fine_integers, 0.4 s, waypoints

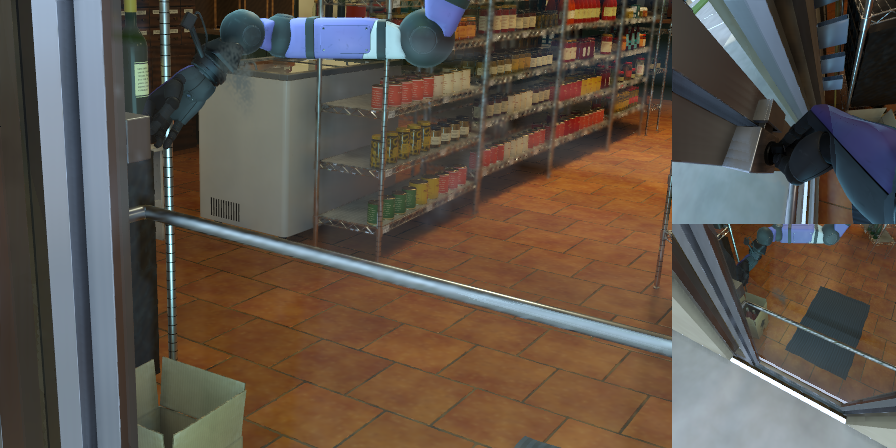R 428 397 1135, -27 79 -55, 90 -1 -44, 3, tips 16 41 120, 19 60 122, 3 58 123, -12 55 119, -28 57 108. Camera -626 1385 1403, 54 -79 -28, -82 -57 3
42774,39733,113511,-17102,-13497,-3934,317,1556,4083,12044,1889,5985,12200,336,5816,12288,-1243,5504,11950,-2797,5748,10760

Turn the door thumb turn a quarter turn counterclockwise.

42880,39644,113408,-17060,-15772,-7104,0,2224,7961,9266,1988,3617,11240,512,4455,11554,-1244,5499,11951,-2798,5767,10747
